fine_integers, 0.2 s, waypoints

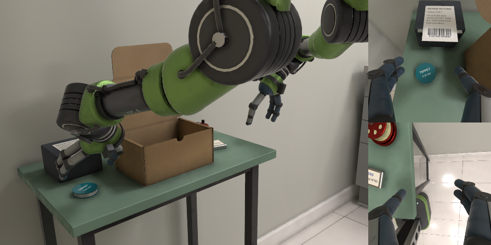R 428 -411 63, 27 6 -96, -10 -99 -9, 97, tips 0 -57 146, 12 57 147, -12 57 147. L 532 165 67, 68 -6 -73, -17 -98 -8, 102, tips 0 60 146, 12 -59 147, -12 -59 147. Base. Camera -166 586 387, 66 -70 -28, -74 -67 -4
42788,-41084,6299,-30320,1648,-4179,9684,0,-5667,14636,1151,5727,14742,-1152,5727,14742,53245,16471,6698,-28981,3010,-11477,10190,0,5993,14627,1151,-5907,14733,-1152,-5906,14733,0,0,0

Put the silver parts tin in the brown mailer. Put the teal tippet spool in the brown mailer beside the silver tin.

43857,-38333,5843,-29844,-1420,-5102,9124,0,-5867,14536,1151,5727,14642,-1151,5727,14642,53102,17471,3805,-28072,3560,-12588,8974,0,5893,14627,1152,-5806,14733,-1151,-5806,14733,-5,-5,-1
